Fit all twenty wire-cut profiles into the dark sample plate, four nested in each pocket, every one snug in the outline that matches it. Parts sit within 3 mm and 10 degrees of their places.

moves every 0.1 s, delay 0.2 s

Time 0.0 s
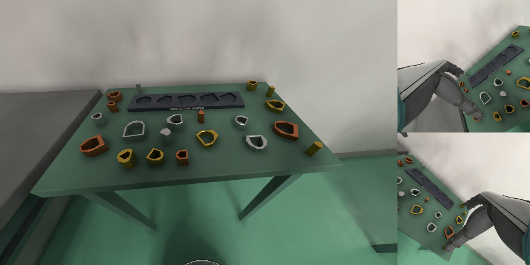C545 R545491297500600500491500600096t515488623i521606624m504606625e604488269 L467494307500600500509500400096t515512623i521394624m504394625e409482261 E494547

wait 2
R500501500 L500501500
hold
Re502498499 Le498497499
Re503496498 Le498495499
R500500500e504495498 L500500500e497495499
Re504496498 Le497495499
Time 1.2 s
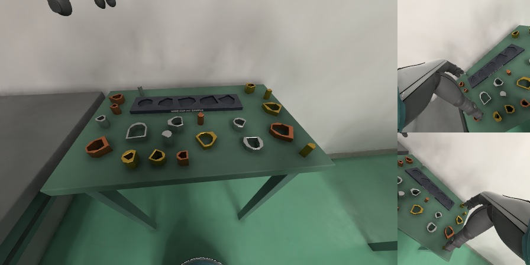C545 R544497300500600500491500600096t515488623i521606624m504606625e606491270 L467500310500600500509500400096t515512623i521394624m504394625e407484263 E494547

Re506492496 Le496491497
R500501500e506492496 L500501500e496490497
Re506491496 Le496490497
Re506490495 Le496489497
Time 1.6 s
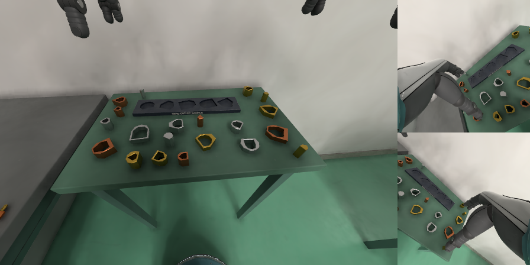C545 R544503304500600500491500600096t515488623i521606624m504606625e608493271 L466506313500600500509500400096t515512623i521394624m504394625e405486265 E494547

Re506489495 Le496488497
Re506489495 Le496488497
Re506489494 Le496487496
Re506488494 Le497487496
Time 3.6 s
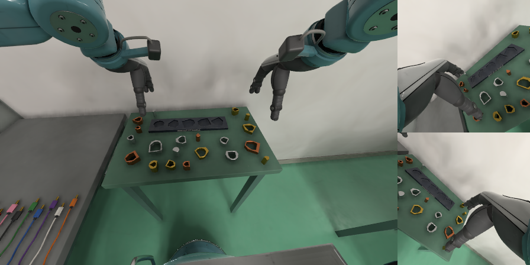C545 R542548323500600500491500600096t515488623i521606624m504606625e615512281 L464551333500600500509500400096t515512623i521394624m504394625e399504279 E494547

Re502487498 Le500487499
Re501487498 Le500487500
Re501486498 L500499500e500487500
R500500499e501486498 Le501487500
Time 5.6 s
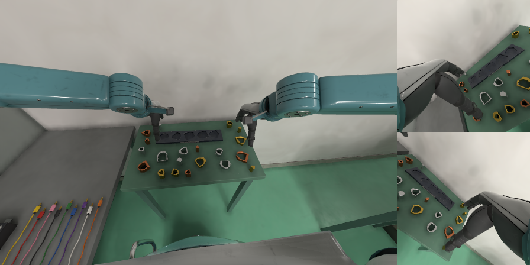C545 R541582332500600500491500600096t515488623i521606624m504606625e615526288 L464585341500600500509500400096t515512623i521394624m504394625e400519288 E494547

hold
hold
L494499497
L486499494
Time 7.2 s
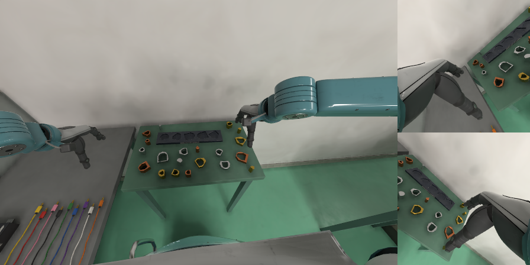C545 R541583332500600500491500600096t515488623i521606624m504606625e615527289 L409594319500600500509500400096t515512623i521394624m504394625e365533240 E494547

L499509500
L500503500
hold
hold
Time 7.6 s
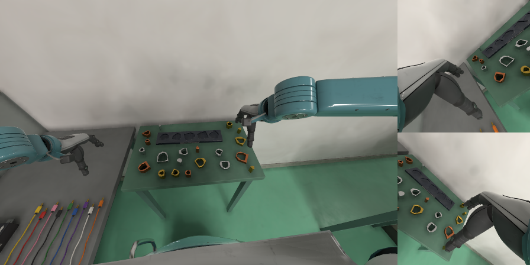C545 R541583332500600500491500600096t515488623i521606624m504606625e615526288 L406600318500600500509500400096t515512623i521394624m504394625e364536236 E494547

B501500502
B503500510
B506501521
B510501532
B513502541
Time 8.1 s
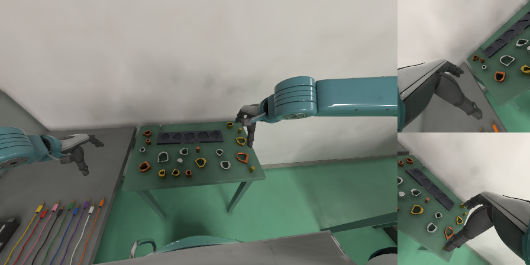C545 R541583332500600500491500600096t515488623i521606624m504606625e614526290 L406600318500600500509500400096t515512623i521394624m504394625e364536235 E494547

B516502550
B518503559
B521503566
B522503571
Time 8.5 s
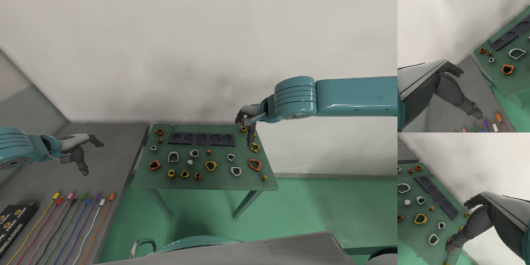C545 R541583332500600500491500600096t515488623i521606624m504606625e615526288 L406600318500600500509500400096t515512623i521394624m504394625e364536236 E494547

B523504575
B524504578
B525504579
B525504579
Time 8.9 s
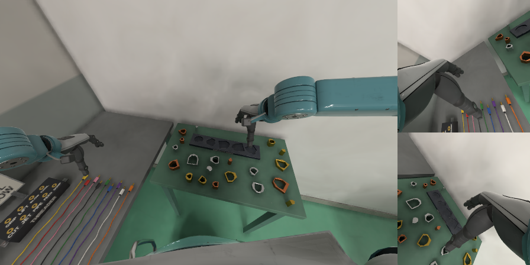C545 R541583332500600500491500600096t515488623i521606624m504606625e612526293 L406600318500600500509500400096t515512623i521394624m504394625e364536233 E494547

B524504577
B522504573
B521504568
B519503562
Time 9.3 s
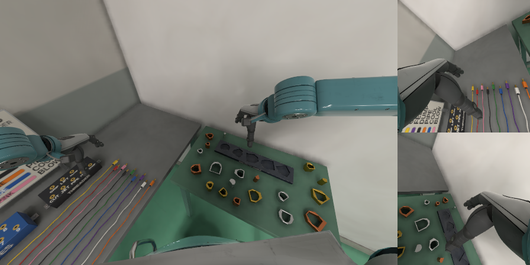C545 R541583332500600500491500600096t515488623i521606624m504606625e614526288 L406600318500600500509500400096t515512623i521394624m504394625e364536236 E494547

B517502555
B514502546
B511501536
B508501526
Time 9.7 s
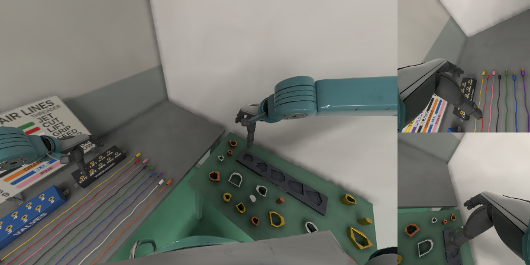C545 R541583332500600500491500600096t515488623i521606624m504606625e615526288 L406600318500600500509500400096t515512623i521394624m504394625e365536236 E494547

B505501516
hold
hold
hold
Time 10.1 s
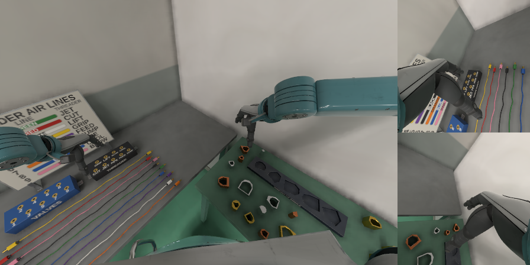C545 R541583332500600500491500600096t515488623i521606624m504606625e615526288 L406600318500600500509500400096t515512623i521394624m504394625e364536236 E494547

hold
hold
hold
E488490
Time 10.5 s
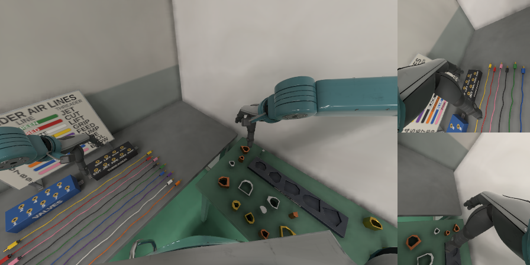C545 R541583332500600500491500600096t515488623i521606624m504606625e615526288 L406600318500600500509500400096t515512623i521394624m504394625e364536236 E494547

E464468
E439446
E429436
E441447
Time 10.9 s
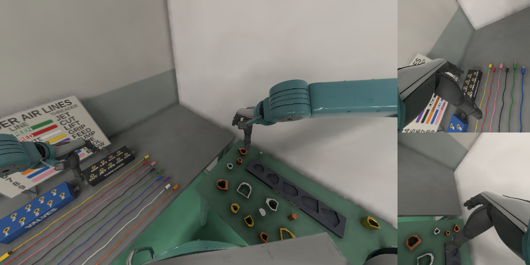C541 R533585334500600500483500598096t515488623i521606624m504606625e610528297 L399601309500600500517500402096t515512623i521394624m504394625e364537224 E489543

hold
hold
hold
hold
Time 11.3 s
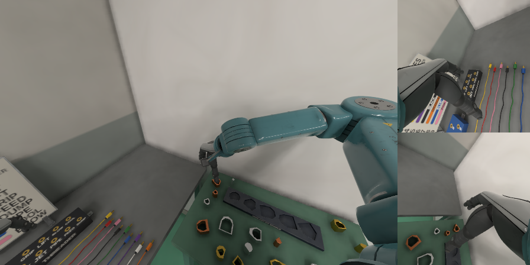C529 R508589337500600500460500592096t515488623i521606624m504606625e591532318 L383606281500600500540500408096t515512623i521394624m504394625e369542191 E476530

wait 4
Ri501500500
Ri502500500m501500500
Rm502500500
Rm502500500
Ri501500500
hold
hold
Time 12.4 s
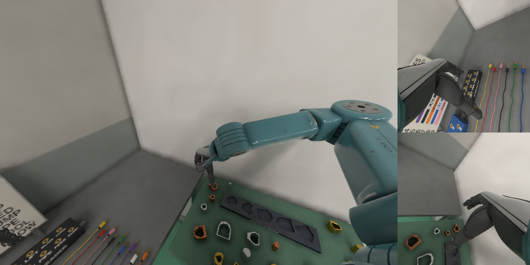C528 R507589337500600500459500591096t515488623i524605624m506606625e590533319 L383606280500600500541500409096t515512623i521394624m504394625e370542190 E475530

hold
R502505499500498500500t500505501i500492501m500494500
R504512497500496500500t500510501i500486501m500489500
R508523494500492500500t500512501m500488500
R512533491500488500500t500506500i500496500m500495500
R516544488500484500500t500505500i500498500m500495500
R519551486500481500500t500504500i500497500m500498500
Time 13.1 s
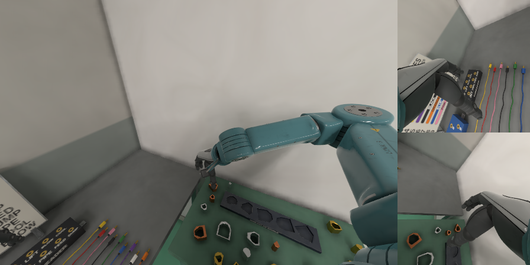C528 R509596335500600500452500588080t515499624i524592625m506595625e595538317 L383606280500600500541500409096t515512623i521394624m504394625e370542190 E475530

R521554484500479500500t500513501i500492500m500493500e525521481
R523553483500478500500t500502500i500499500m500499500e524517480
R524552481500476501500t500498500i500502500m500499500e520513481
R526550480500474501500i500504500e516512482
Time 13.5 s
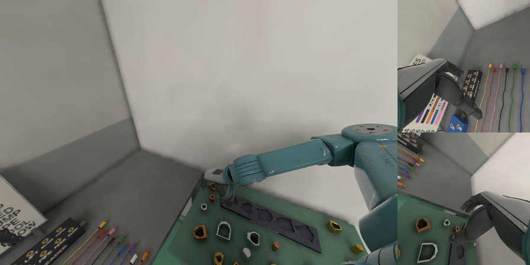C528 R516615330501600500432500574070t515505625i524588625m506591625e603545311 L383606280500600500541500409096t515512623i521394624m504394625e370542190 E475530

R527546479500472500500e516510483
R528541479499472500500e511508487
R524529482499476500500
R519515486500480500500
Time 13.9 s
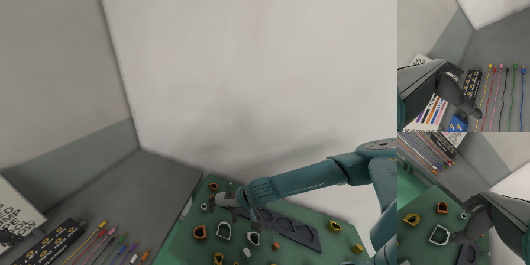C528 R528638320501600500408500539072t515503625i524590626m506591625e611551302 L383606280500600500541500409096t515512623i521394624m504394625e370542190 E475530

R516508487500482500500
R516508488500483500500
R516506489501483500500
R516503489501484499500
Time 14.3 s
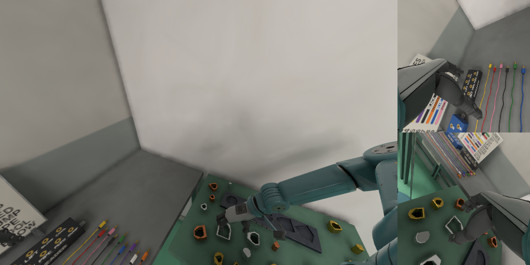C528 R536644314500600500401500511073t515503625i524591626m506591625e612548302 L383606280500600500541500409096t515512623i521394624m504394625e370542190 E475530

R516501487500483499500
R516500487499483500500e511505484
R517500487499482500500e511506484
R525500481500474500500e510503484
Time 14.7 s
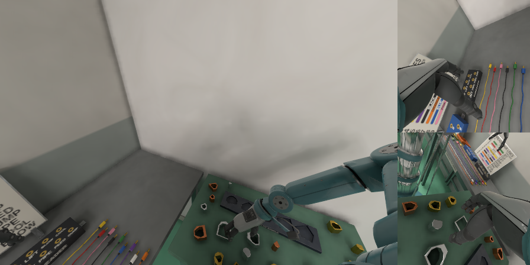C528 R543646309501600500401501487073t515503625i524591626m506591625e615548297 L383606280500600500541500409096t515512623i521394624m504394625e370542190 E475530

R533500475500466500500e510500484
R537503471500462500500e507500488
R537507472500461500500e503501494
R534515475500465499500e498503501
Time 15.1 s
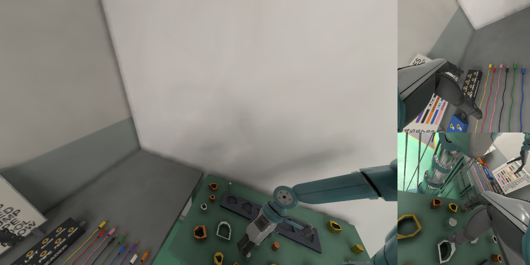C528 R554646300500600500414500449073t515503625i524591626m506591625e619549291 L383606280500600500541500409096t515512623i521394624m504394625e370542190 E475530

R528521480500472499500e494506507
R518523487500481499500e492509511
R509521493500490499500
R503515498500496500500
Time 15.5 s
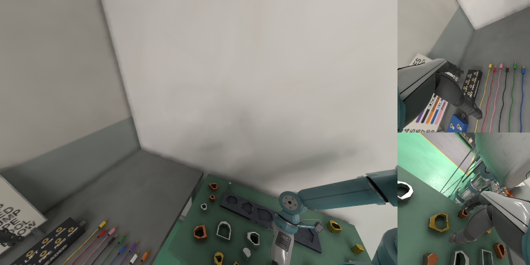C528 R567652290500600500445500416073t515503625i524591626m506591625e618551292 L383606280500600500541500409096t515512623i521394624m504394625e370542190 E475530

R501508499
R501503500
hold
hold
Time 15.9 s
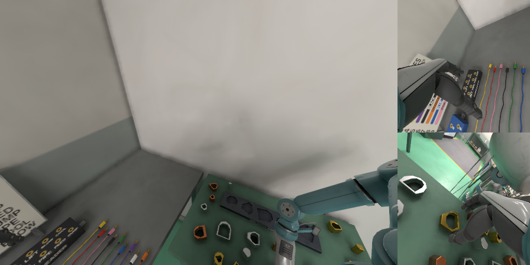C528 R568658288499600500450500413073t515503625i524591626m506591625e616553295 L383606280500600500541500409096t515512623i521394624m504394625e370542189 E475530

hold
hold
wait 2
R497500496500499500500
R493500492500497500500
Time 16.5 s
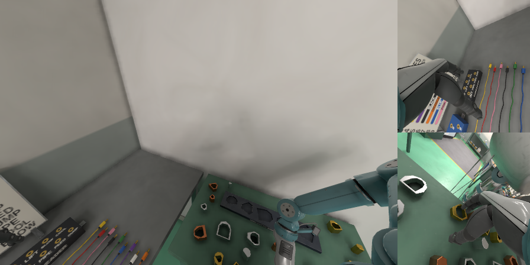C528 R568658289500600500450500413073t515503625i524591626m506591625e616553295 L383606280500600500541500409096t515512623i521394624m504394625e370542190 E475530

R487500485500494500500
R483500481500493499500
R484500481500494499500
R488500485500495500500
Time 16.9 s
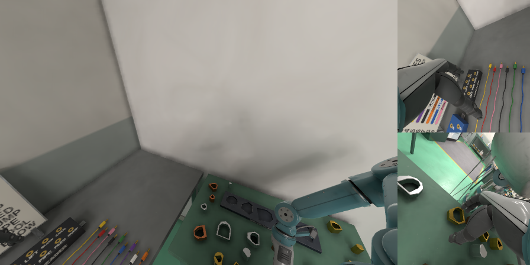C528 R564658284500600500455500410073t515503625i524591626m506591625e615554296 L383606280500600500541500409096t515512623i521394624m504394625e370542190 E475530

R492500490499496501500
R496500495
R498500498500499500500e501503498
hold
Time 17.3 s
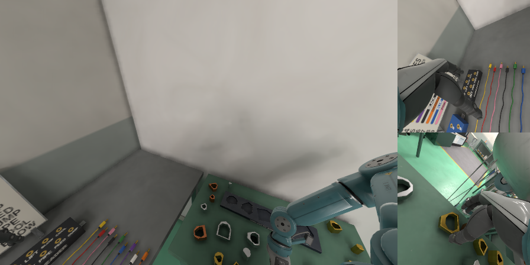C528 R560658279500600500462500408073t515503625i524591626m506591625e612557300 L383606280500600500541500409096t515512623i521394624m504394625e370542190 E475530

hold
hold
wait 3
R504502499
R507505498
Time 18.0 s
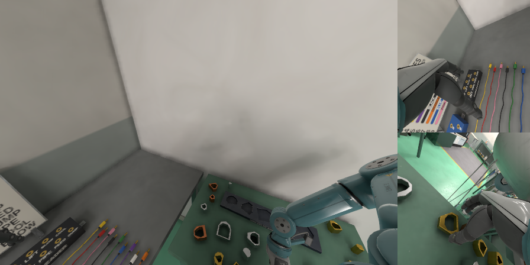C528 R559658278500600500462500407073t515503625i524591626m506591625e613557299 L383606280500600500541500409096t515512623i521394624m504394625e370542190 E475530

R507510498
R504514499
R501514500
R500512500
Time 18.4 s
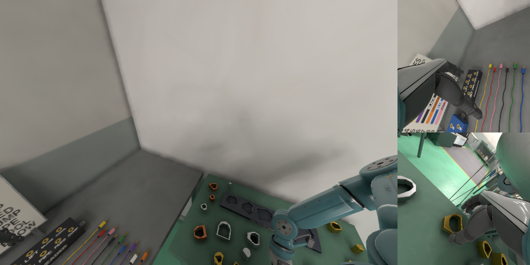C528 R562662278500600500462500408073t515503625i524591626m506591625e612559299 L383606280500600500541500409096t515512623i521394624m504394625e370542190 E475530

hold
R500502500
hold
hold
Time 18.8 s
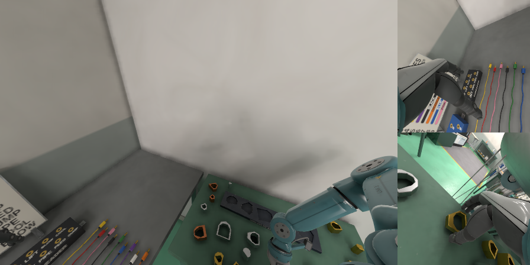C528 R562665278500600500462500408073t515503625i524591626m506591625e611561300 L383606280500600500541500409096t515512623i521394624m504394625e370542190 E475530

Rt500504500i500496500m500495500
hold
Ri500496500m500495500
Rt500503500i500496500m500495500
Rt500503500i500496500m500495500
Rt500503500i500495500m500495500
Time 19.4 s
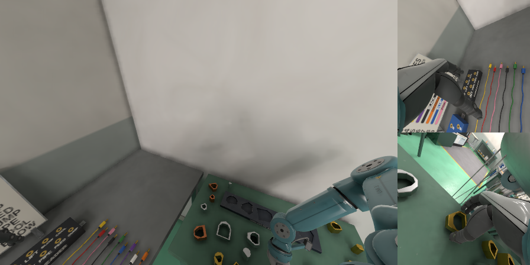C528 R562665278500600500462500408064t515507625i524586626m506585625e611561300 L383606280500600500541500409096t515512623i521394624m504394625e370542190 E475530

Rt500503500i500495500m500495500
Rt500504500i500495500m501500500
Ri500495500m500501500
Rt500499500i500495500
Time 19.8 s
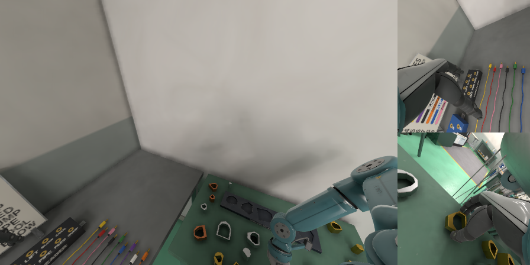C528 R562665278500600500462500408056t515510625i524580626m506580626e611561300 L383606280500600500541500409096t515512623i521394624m504394625e370542190 E475530

Ri500495500
Rt500501500i500499500m500499500
Rt500509499i500497499m500496499
Rt501518498i499493498m500492498
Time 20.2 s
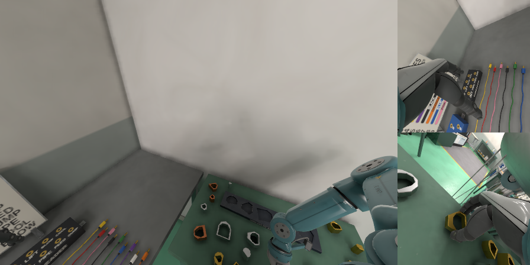C528 R562665278500600500462500408054t515509625i524575626m506581626e611561300 L383606280500600500541500409096t515512623i521394624m504394625e370542190 E475530

Rt501522497i499490498m500490498
R500500500
Rt501522497i499488498m500489498
hold
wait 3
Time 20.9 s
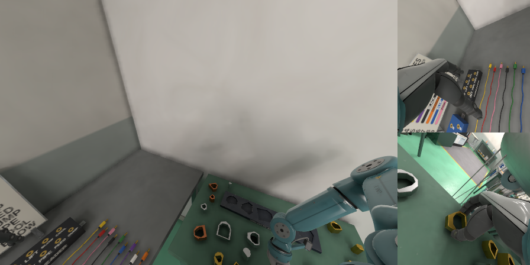C528 R562665278500600500462500408049t515512624i524575625m506579625e611561300 L383606280500600500541500409096t515512623i521394624m504394625e370542190 E475530

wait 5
R500495501
R500489504500499500500
R500484513500497500500
R500481524500494500500
R500483539500490500500
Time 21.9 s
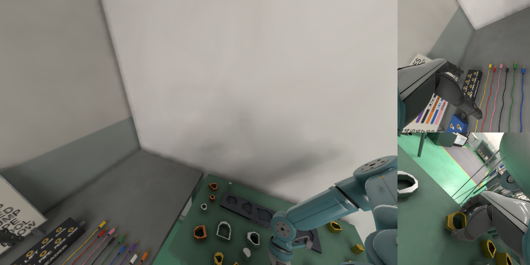C528 R562663278500600500462500407049t515512624i524575625m506579625e612559299 L383606280500600500541500409096t515512623i521394624m504394625e370542189 E475530

R500488550500487500500
R500493557500486500500t503522496
R500496559500486499500e475503524
R500499560500485499500e470505526
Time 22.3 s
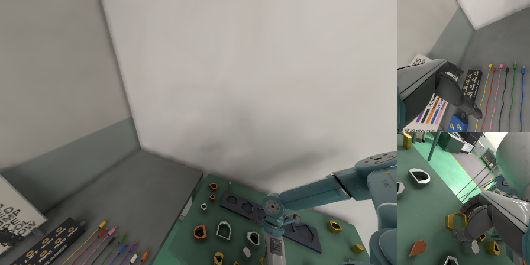C528 R562656296499600500478500403049t515512624i524574625m506579625e609557304 L383606280500600500541500409096t515512623i521394624m504394625e370542190 E475530

R500500560501485499500e468506525
R501500559501485500500e468507522
R501500558501486500500e465508521
R500502551501487499500
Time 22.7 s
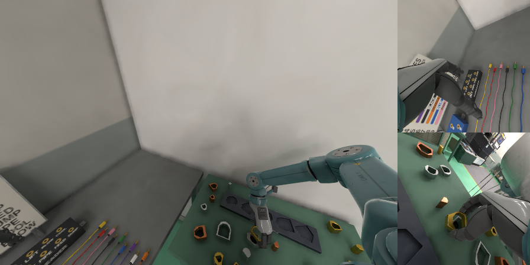C528 R563656321500600500499500400049t516512624i524575625m506579625e596560314 L383606280500600500541500409096t515512623i521394624m504394625e370542190 E475530

R500503544501489499500
R501504532501492499500
R501505521501494499500
R501505512
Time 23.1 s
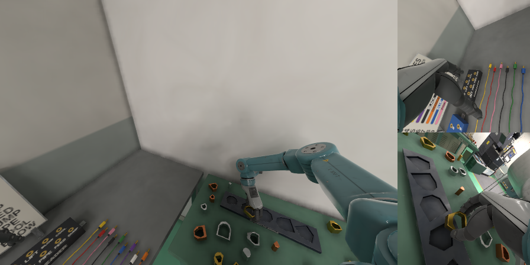C528 R563656342499600499516499401049t516512624i524575625m506579625e582564320 L383606280500600500541500409096t515512623i521394624m504394625e370542190 E475530

R501504506501498499500t500522497
hold
R500501500
hold
